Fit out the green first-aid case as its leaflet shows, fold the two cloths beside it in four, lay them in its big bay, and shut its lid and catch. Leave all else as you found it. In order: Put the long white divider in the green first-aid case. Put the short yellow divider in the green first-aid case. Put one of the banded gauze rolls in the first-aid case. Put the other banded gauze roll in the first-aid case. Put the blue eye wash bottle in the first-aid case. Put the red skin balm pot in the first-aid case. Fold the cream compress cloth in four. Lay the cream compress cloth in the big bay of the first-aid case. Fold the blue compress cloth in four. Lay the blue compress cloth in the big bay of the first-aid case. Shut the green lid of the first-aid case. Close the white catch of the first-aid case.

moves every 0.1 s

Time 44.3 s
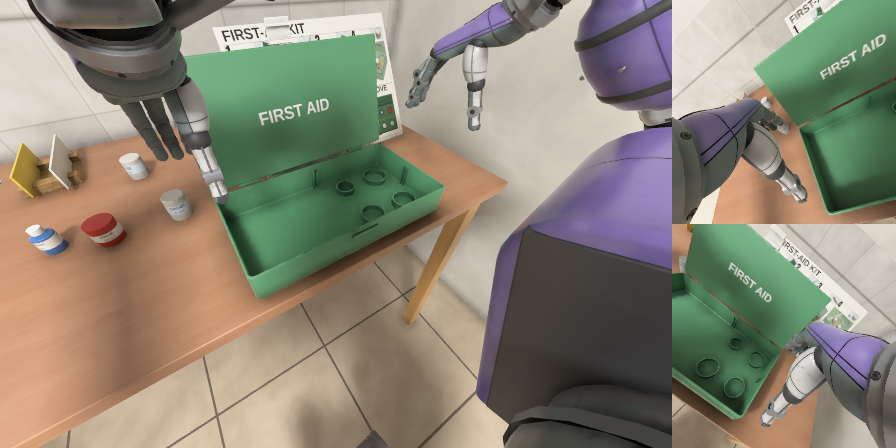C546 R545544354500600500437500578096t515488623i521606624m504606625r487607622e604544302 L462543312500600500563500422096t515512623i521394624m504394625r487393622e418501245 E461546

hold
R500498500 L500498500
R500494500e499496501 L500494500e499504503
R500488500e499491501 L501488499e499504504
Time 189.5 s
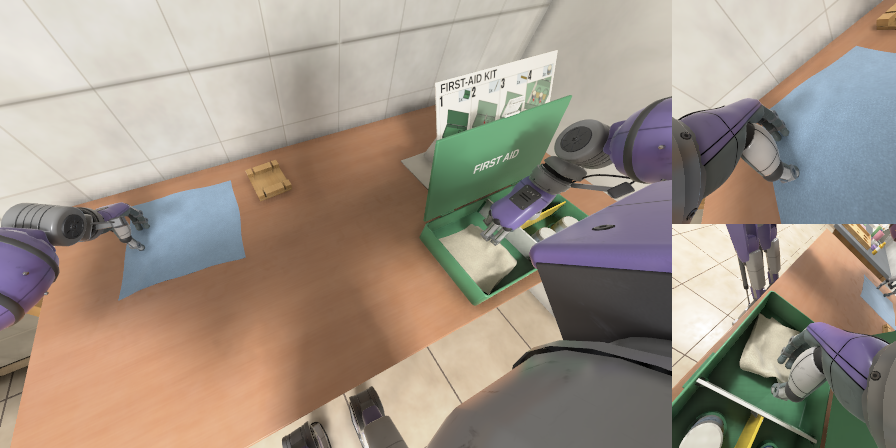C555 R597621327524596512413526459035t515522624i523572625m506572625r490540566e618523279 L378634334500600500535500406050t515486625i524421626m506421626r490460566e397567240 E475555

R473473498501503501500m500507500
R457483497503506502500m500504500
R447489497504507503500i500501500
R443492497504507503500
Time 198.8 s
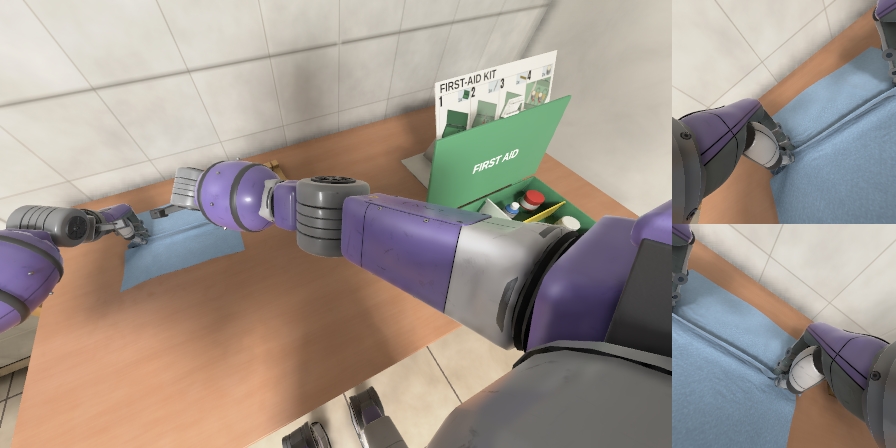C555 R424636351500600499465500594000t513536625i523547625m506549625r490542557e500568300 L378636335500600500535500406000t516465625i523452625m508452625r490460561e397568241 E475555

Lr500500497
R502502502r500502499 L500501500
R503494502e506497507 L500494500r500499497
R503486502e508492512 L499486500
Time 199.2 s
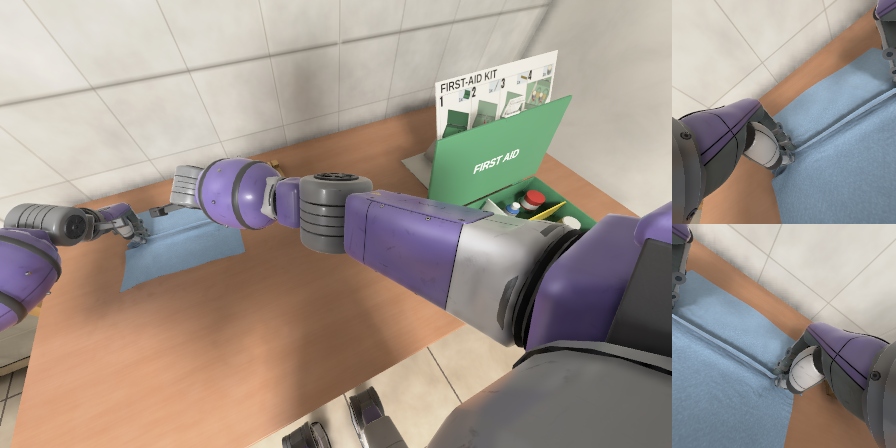C555 R424634351500600499465500594000t514536625i524547625m506549625r490543555e501568301 L379634334500600500535500406000t516465625i524453625m508452626r490459558e397568240 E475555

R502480502e508488514 L499480500r500499498
R501480501500501499500e505487513 L499479500r500499499
R500477502e504485513 L498477502r500499499
R499473504e504483512 L498473504r500498499
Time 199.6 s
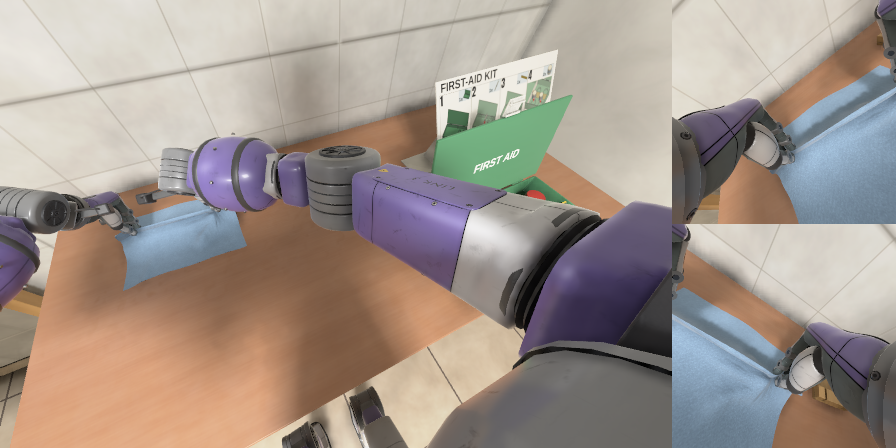C555 R424624352501600500466500594000t514536625i524547625m506549625r490544555e504562306 L378624335500600500535500406000t516465625i524453625m508452626r490458556e395564239 E475555

R498467506500500500500e502478512 L497467506
R498463507e501475511 L497463506
R498461507e500476509 L498461507
R498465506e499480506 L498465506
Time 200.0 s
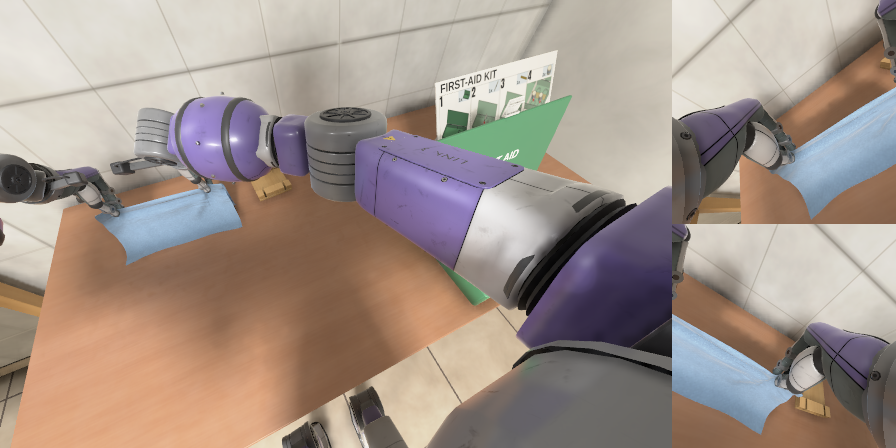C555 R423609355500600500466500594000t514536625i524547625m506549625r490544555e504553311 L377609338500600500535500406000t516465625i524453625m508452626r490457556e393558240 E475555

R497469505 L498470505
R498478504 L499478504
R499489502 L500489502
L500498501
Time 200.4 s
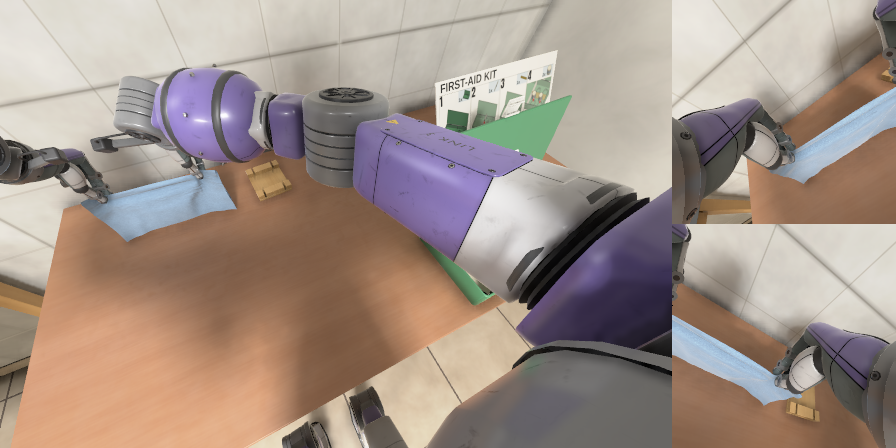C555 R423601356501600500466500594000t514536625i524547625m506549625r490544555e504548312 L377601339500600500535500406000t516465625i524453625m508452626r490457556e392554242 E475555

hold
hold
hold
hold
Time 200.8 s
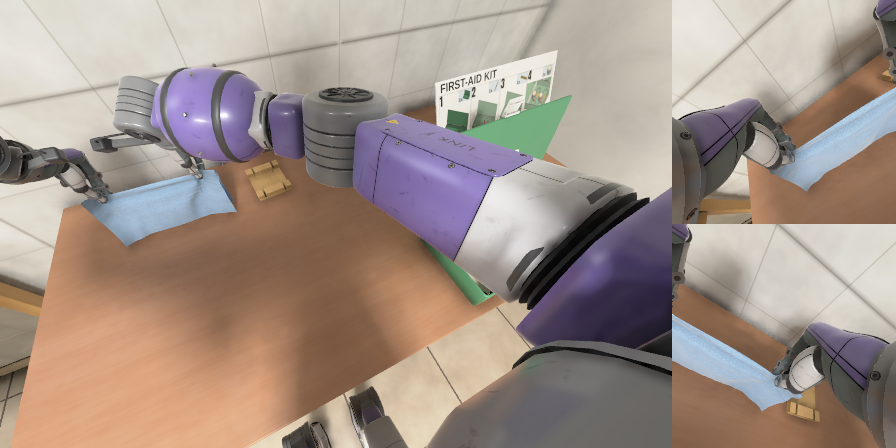C555 R423601356501600500466500594000t514536625i524547625m506549625r490544555e504548312 L377601339500600500535500406000t516465625i524453625m508452626r490457556e392554242 E475555

hold
hold
R504510491 L503511490
R507520481 L507521480
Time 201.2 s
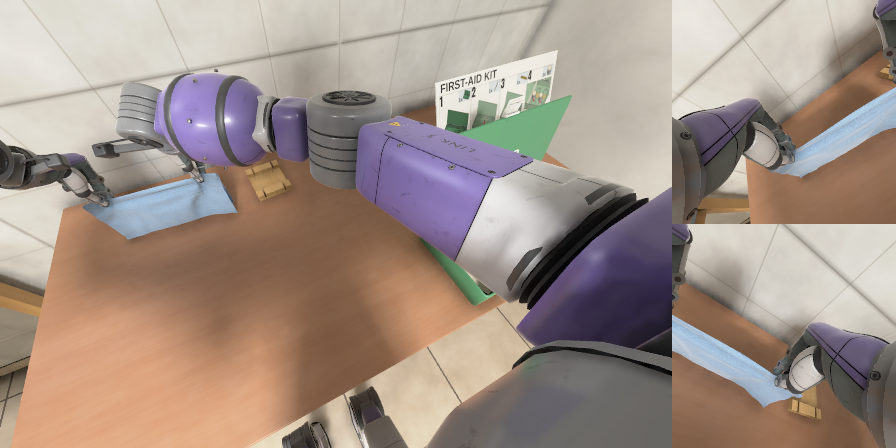C555 R423602355501600500466500594000t514536625i524547625m506549625r490544555e505549312 L378603338500600500535500406000t516465625i524453625m508452626r490457556e392555240 E475555

R510526476 L509526475
R510526473501500500500 L510525473500500501500
R512525471504500501500 L510525470504500502500
R513525468509500503500e518518502 L511525467509500503500
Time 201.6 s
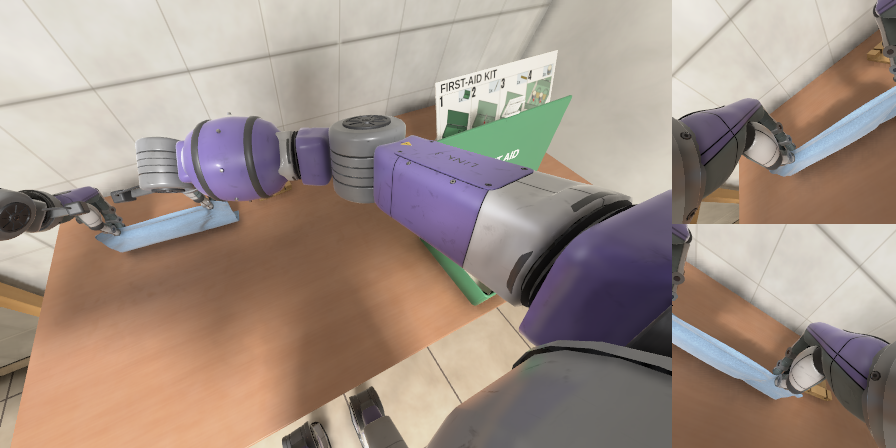C555 R428614342499600505466495594000t514536625i524547625m506549625r490544555e511557313 L382615325498600504535505406000t516465625i524453625m508452626r490457556e389560227 E475555

R513523466511500504500 L513523465511500504500
R514522465512500504500 L513522465512500505500
R514523464512500504500 L513523464512500505500
R514523464512500505500e506522492 L514523463512500504500
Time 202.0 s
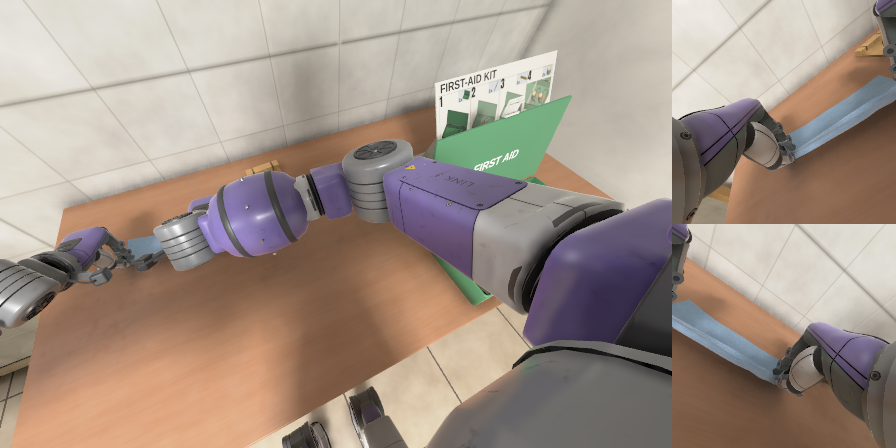C555 R433624328492597523467476591000t514536624i524547625m506549625r490544555e517566312 L387624310491597521534523409000t516465625i524453625m508452626r490457556e388564208 E475555

R514523464512500505500e503521489 L513522464512500504500e506507459
R513522465512500504500e500521486 L513522465512500504500e510508463
R512520467511500503500t503519493e498520484 L512520468511500504500
R511518472509500503500e498518486 L510518472510500504500
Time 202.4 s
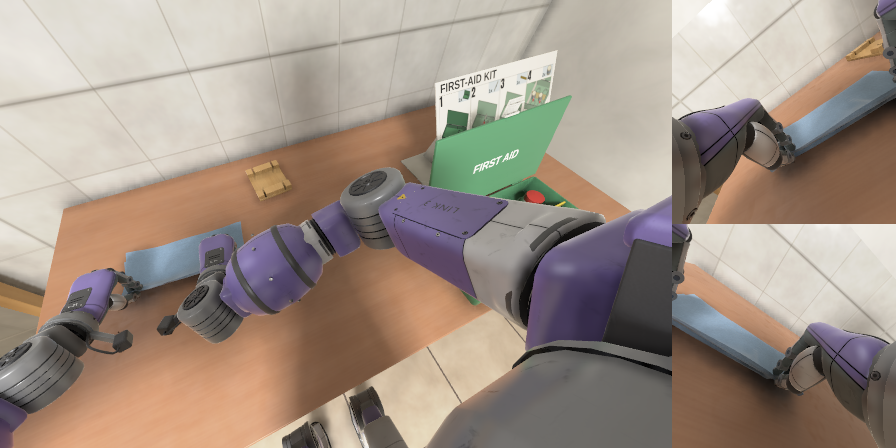C555 R438632314487591538468459586000t514536624i524547625m506549625r490544555e518574307 L393632297486592537532540414000t516465625i524453625m508452626r490457556e392568192 E475555

R506511484505500502500 L506511483
R502504494
hold
L500501501500500500500
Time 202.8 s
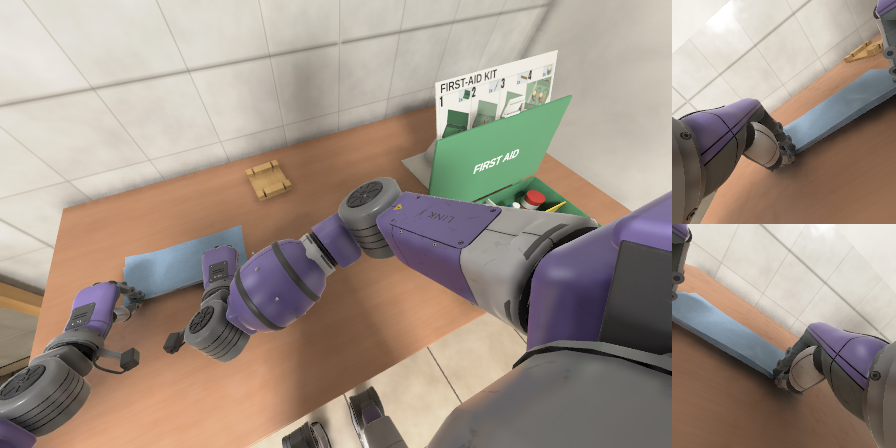C555 R439634311485590541469456584000t514536624i523547625m506549625r490544555e517577304 L394634294485590540532543416000t516465625i524453625m508452626r490457556e394569187 E475555

hold
hold
Lm497509495
Rt502513496i499498499m500498497r500499502 L499500500t500485495i498502499m498503497r500501502
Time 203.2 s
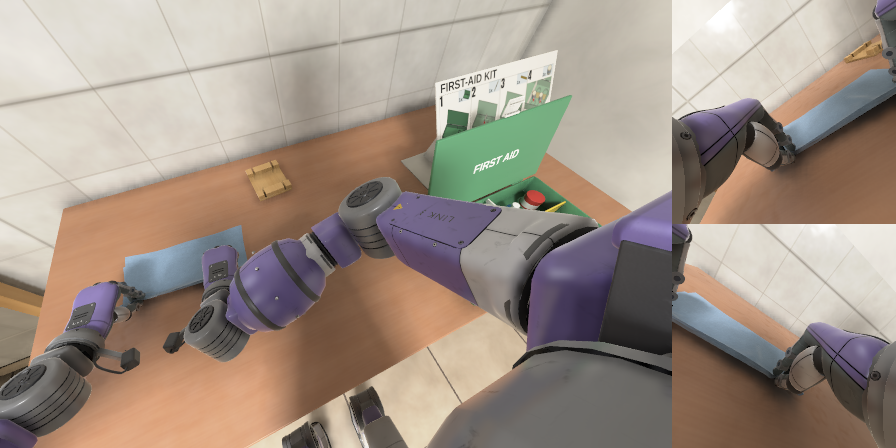C555 R439634311486590541469457585000t514536624i523547625m506549625r490544555e517577305 L394634294485590541532543416000t516465625i524453625m506454625r490457556e394570187 E475555

Rt502501499i500509501m501508499r500499505 Lt499497498i501489502m499491499r500503506
Rt501493500i501515502m500515500r500497509 Lt499507499i500488500m501482500r500502506
Rt501490500i501517500m500516501r500499507 Lt499510500i500483501m501482501r500503507
Ri500513500m500511501r500499505 Lt499510501i499488500r500501506
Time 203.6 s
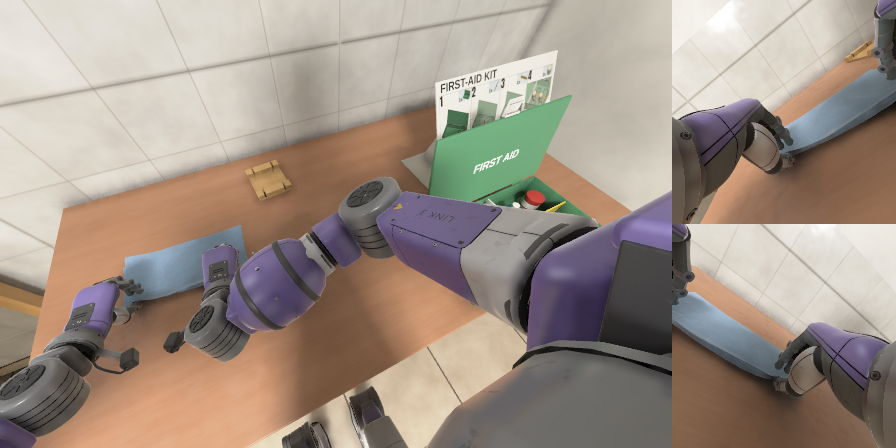C555 R439634311486590541469457585018t515530624i524562626m506564625r490541564e517577305 L394634294485590541532543416018t515470624i524438626m506436625r490460563e394570187 E475555

Rt500496500i500506499m500504500r500499503 Lt500504501i500493500m500496501
Lt500501500i500499499
Rm500499500
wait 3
R500499499499500500500 L501499499499500500500
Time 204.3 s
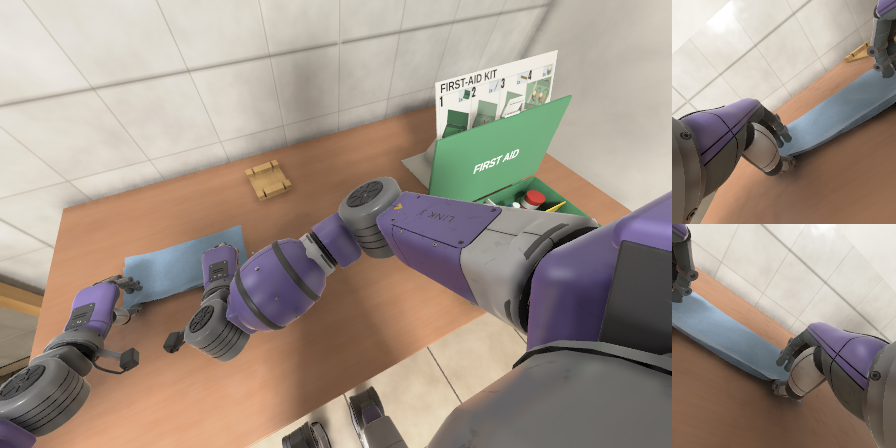C555 R439634311486590541469457585022t515528624i524566625m506565625r490540566e517577305 L394634294485590540532543416022t515472624i524435625m506435626r490460566e394570187 E475555

R502490494492500497500 L502491495493500498500
R505480489484500494500 L504482490486500495500
R505472487478500491500 L504476488481500493500
R503471490476499490500t500497500i500503500m500504500e504483514 L504475488479500492500
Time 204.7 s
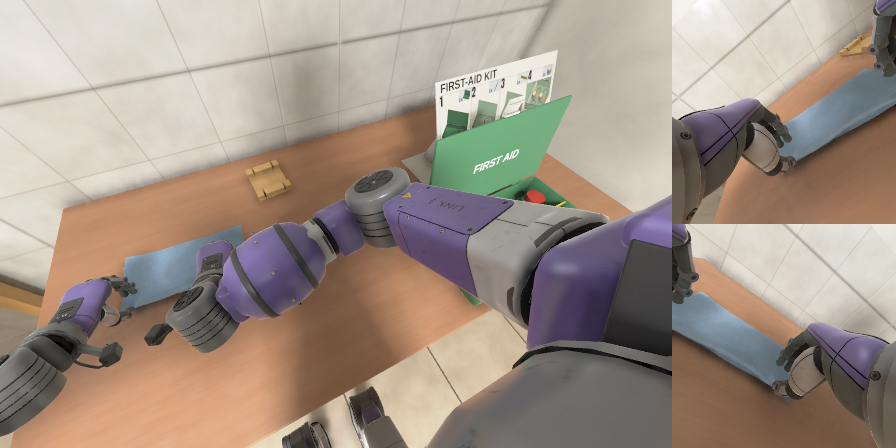C555 R441627307493597522467476591022t515528624i524566625m506565625r490540566e519574308 L395628290490596525534527410022t515472624i524435625m506435626r490460566e388559189 E475555

R495475497480492492500t500491500i500509500m500509500e503480514 L502474493479500492500
R488484504486485494500t500487500i500513500m500514500 L502477498482500492500
R483493508493477496500t500489500 L502486501489501495500
R481498508497471498500m500506500 L501495501
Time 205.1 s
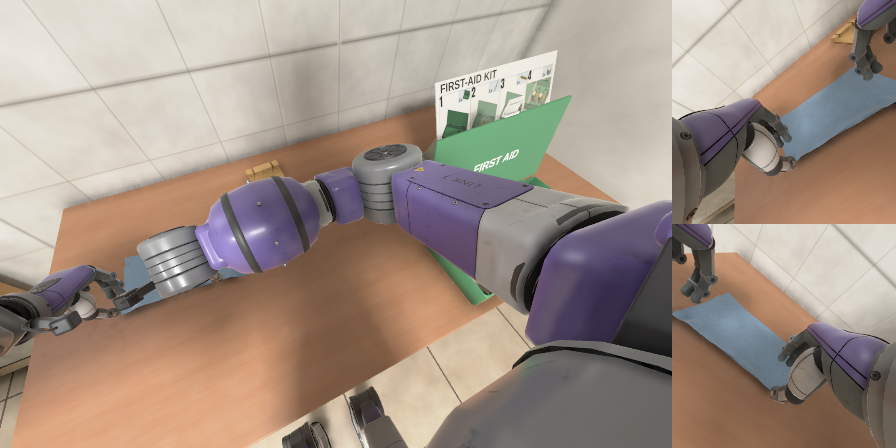C555 R437620307501600500447500585046t515517624i524577625m506578625r490540566e521567313 L396619288499600501535501406022t515472624i524435625m506435626r490460566e385553193 E475555

R480501508499469500500 L500500500499500499500
R480502508500469501500e503486508
R479503509500468501500e500485507
R479504510500468500500e495485505
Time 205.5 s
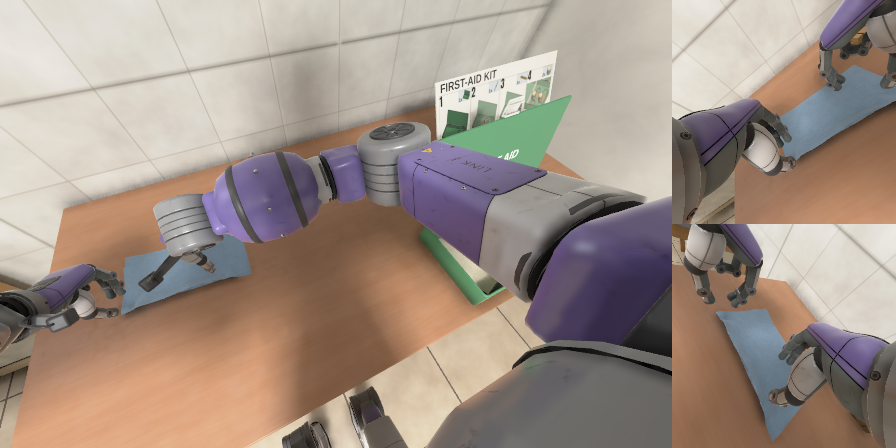C555 R428620310501600500415501552050t515514624i524579625m506579625r490540566e522561317 L396619288500600500535500406022t515472624i524435625m506435626r490460566e385553194 E475555

R479504509500468500500 L500500500
R479503509500468500500
R479502509499469501500
R479503509499470501500
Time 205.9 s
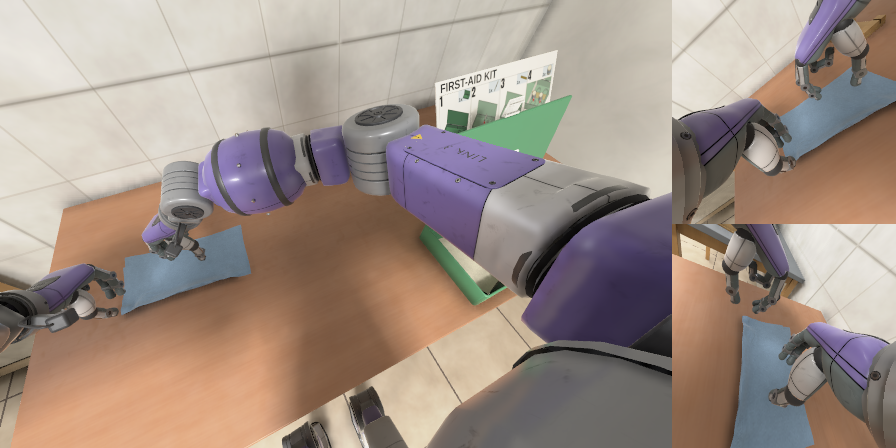C555 R420621314502600500400502509050t515514624i524579625m506579625r490540566e516555316 L396619287500600500535500406022t515472624i524435625m506435626r490460566e385553194 E475555

R482505508500470501500
R484507507500471500500
R487514505500478501500
R490521503500487501500
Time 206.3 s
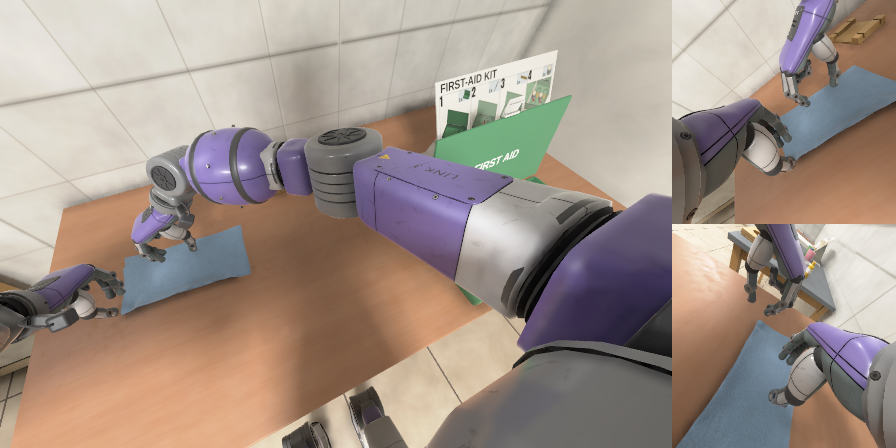C555 R412624317501600499404500471050t515514624i524579625m506579625r490540566e503559308 L396619287500600500535500406022t515472624i524435625m506435626r490460566e385553194 E475555

R495527502
R498527501
R500519501
hold
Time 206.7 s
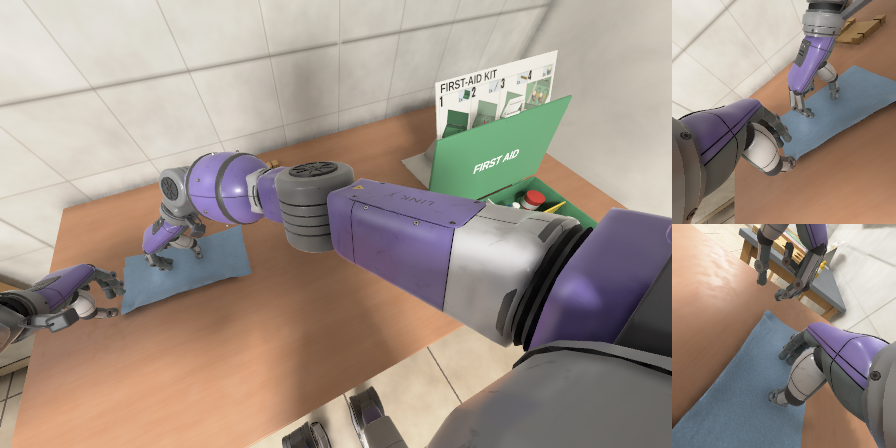C555 R411635317501600499406500467050t515514624i524579625m506579625r490540566e495563299 L396619287500600500535500406022t515472624i524435625m506435626r490460566e385553194 E475555

hold
hold
hold
R501501500
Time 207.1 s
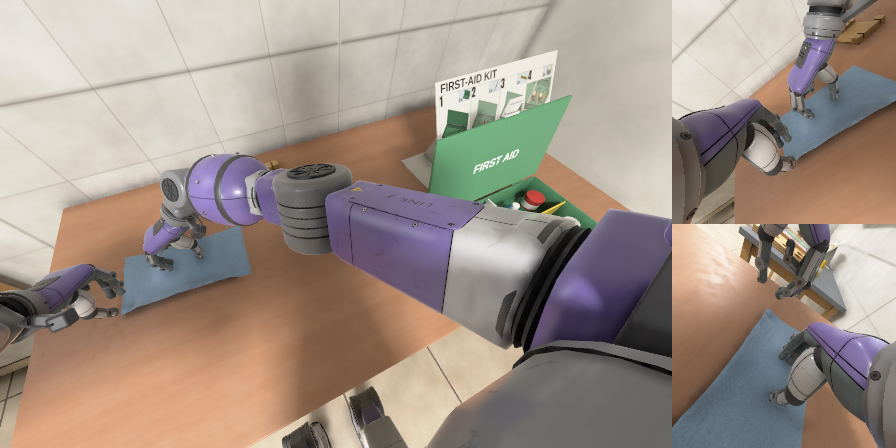C555 R411635317500600500406500467050t515514624i524579625m506579625r490540566e495563299 L396619287500600500535500406022t515472624i524435625m506435626r490460566e385553194 E475555

R504503497500498500500
R504504496
R502504497
R501505498
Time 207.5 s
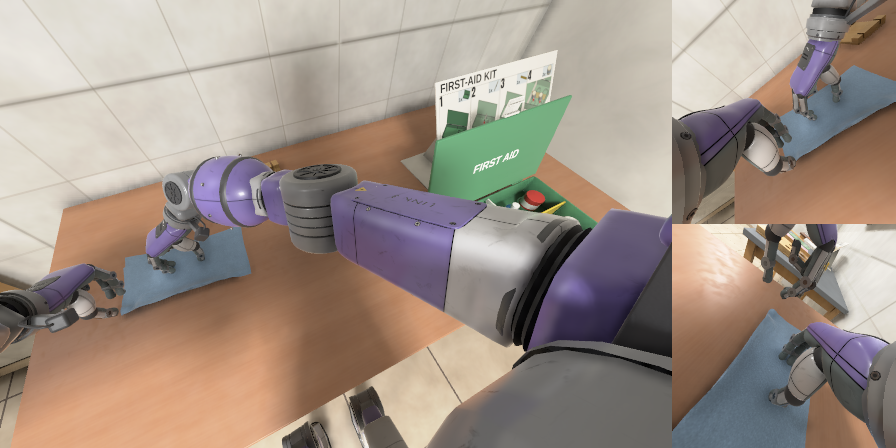C555 R412636316500600500406500465050t515514624i524579625m506579625r490540566e497564300 L396619288500600500535500406022t515472624i524435625m506435626r490460566e385553194 E475555

R501505499
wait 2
Rm500501501
Ri499501501
R501504499m501502501
hold
Ri500502500
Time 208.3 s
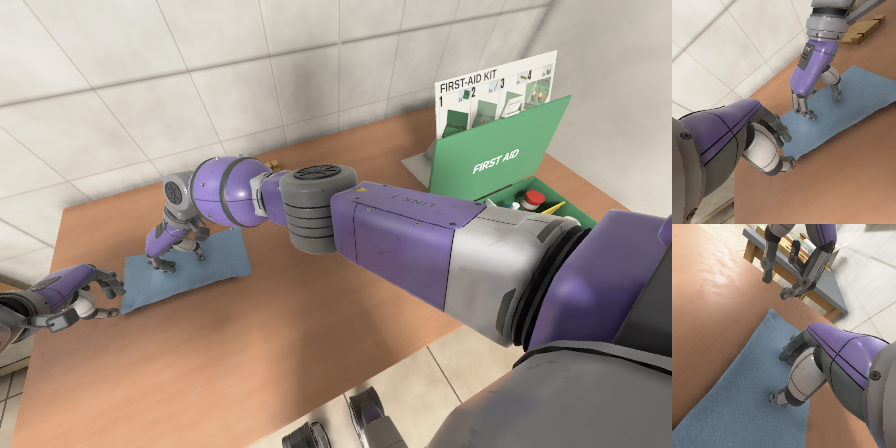C555 R412636316500600500406500465050t515514624i523578626m507579625r490540566e497564300 L396619288500600500535500406022t515472624i524435625m506435626r490460566e385553194 E475555

Rt501501501
Rt500506500i500495499m500496500
Rt500505500i500495500m500495500
Rt500505500
R501504500t501505500i500496500m500495500
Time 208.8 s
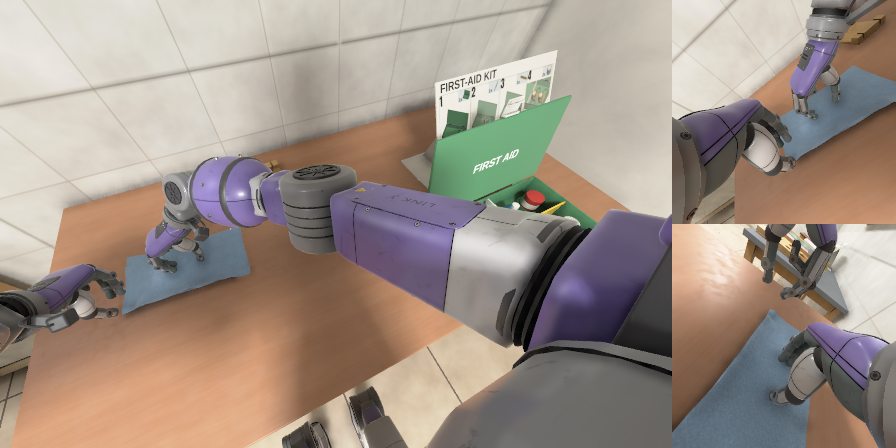C555 R412636316500600500406500465044t514516624i523575625m507575625r490540566e497564299 L396619288500600500535500406022t515472624i524435625m506435626r490460566e385553194 E475555

Rt501505500i500495500m500495500
hold
Rt500505500i500495500m500495500
Rt500505500i500495500m500496500
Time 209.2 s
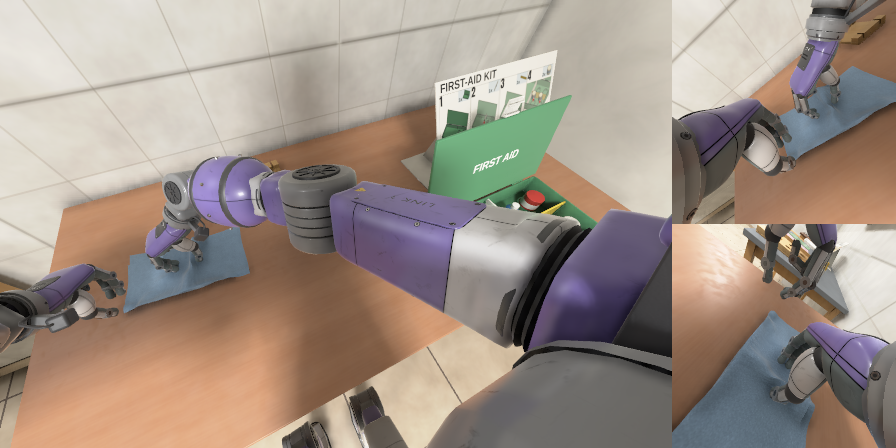C555 R412636316500600500406500465037t515519625i523571625m507570625r490540566e497564299 L396619288500600500535500406022t515472624i524435625m506435626r490460566e385553194 E475555

Rt500505500i500495500m500496500
Rt500506500i500495500m500496500
Rt500506500i500495500m500496501
Rt500507500i500495500m500496501
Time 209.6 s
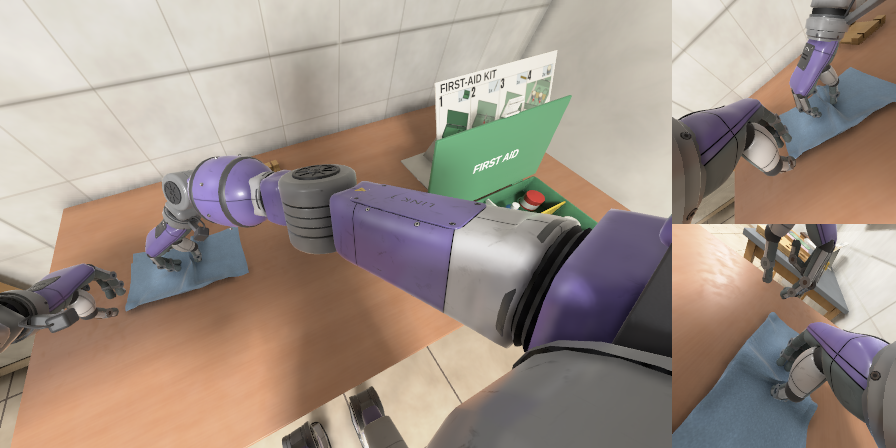C555 R412636316500600500406500465029t515521625i523566626m507566625r490540566e496564299 L396619288500600500535500406022t515472624i524435625m506435626r490460566e385553194 E475555

Rt500507500i500494500m500495500
R501504500t501507500i500494500m500494500
Rt501507500i500494500m500494500
Rt501508499i500494500m500495500
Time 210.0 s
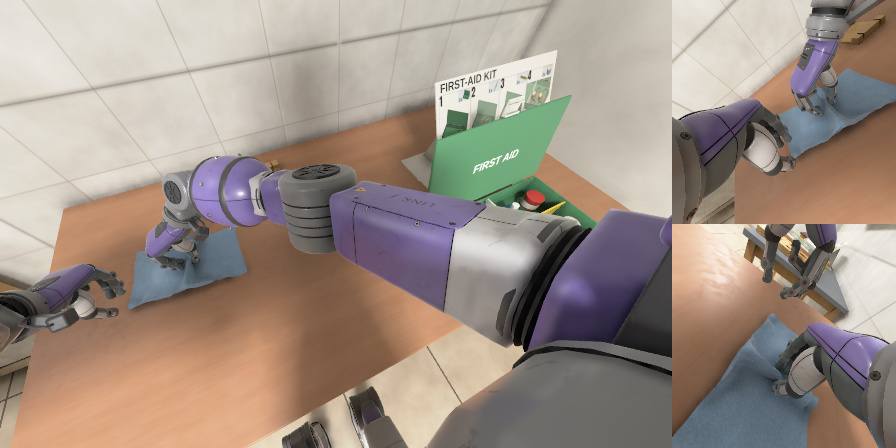C555 R412636316501600500406500465016t515528625i524559626m507558626r490540566e497564299 L396619288500600500535500406022t515472624i524435625m506435626r490460566e385553194 E475555

R501504499t500508500i500494500m500494500
Rt500508500i500494500m500494500
Rt500506500i500493500m500494500
Rt500506499i500493499m500494500
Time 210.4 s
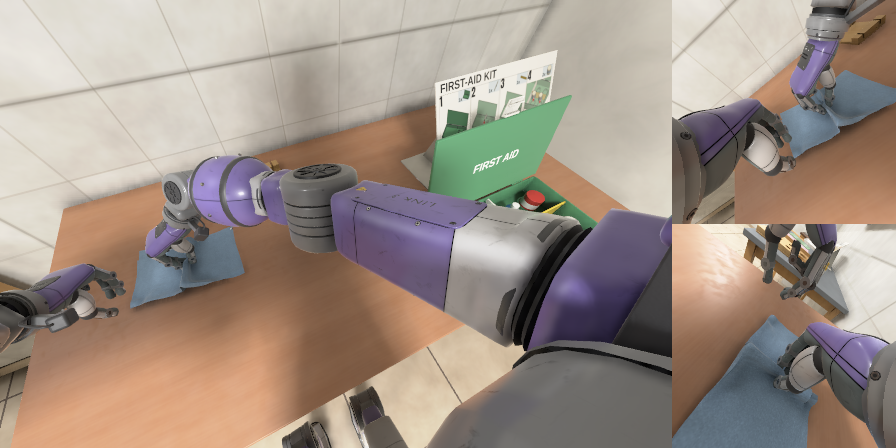C555 R412636316500600500406500465004t515534626i524553626m507552626r490540566e497564300 L396619288500600500535500406022t515472624i524435625m506435626r490460566e385553194 E475555

Rt501507498i499496499m499497499
Rt501514496i498494498m499494497r500500498
R501504500t502521493i497492497m499492495r500500497
Rt502523492i497491496m499491495
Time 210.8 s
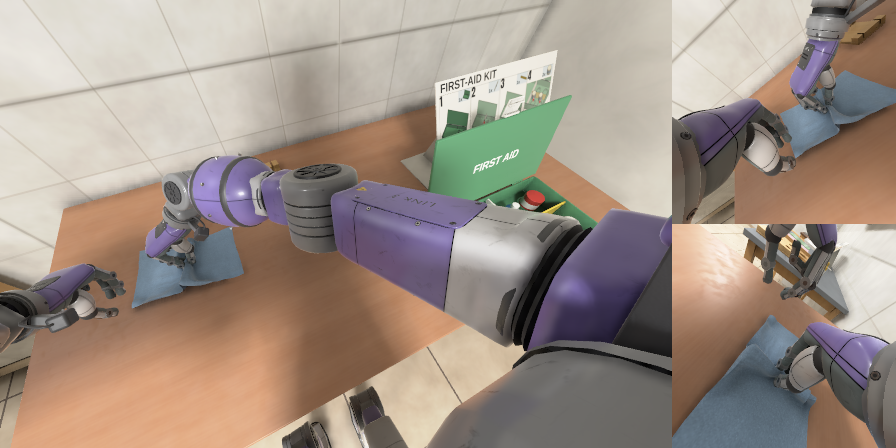C555 R412636316500600500406500465000t515535625i523550626m506550626r490540565e497564300 L396619288500600500535500406022t515472624i524435625m506435626r490460566e385553194 E475555

Ri498491496r500500497
Rr500500497
hold
Rr500500497
